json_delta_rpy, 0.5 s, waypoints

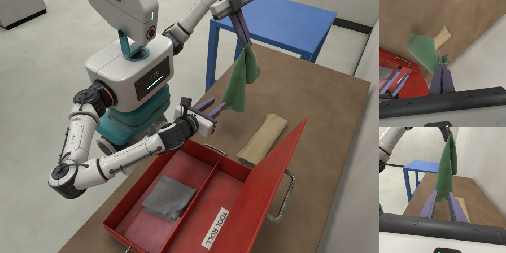R 430 3 270, 3 96 -27, 100 -3 0, 33. L 428 184 412, 55 2 -84, 47 82 33, 3. Base. Camera 711 -583 904, -36 54 -76, 82 57 1

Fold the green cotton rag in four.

{"right": {"position": {"x": 2.0, "y": -0.3, "z": 1.7}, "rotation": {"roll": 1.1, "pitch": 0.1, "yaw": 2.0}}, "left": {"position": {"x": 1.1, "y": 1.7, "z": -1.4}, "rotation": {"roll": 5.4, "pitch": -0.1, "yaw": -18.0}, "grip": 0.00}, "base": {"forward": 0.0, "left": -0.1, "turn_left": 0.0}}
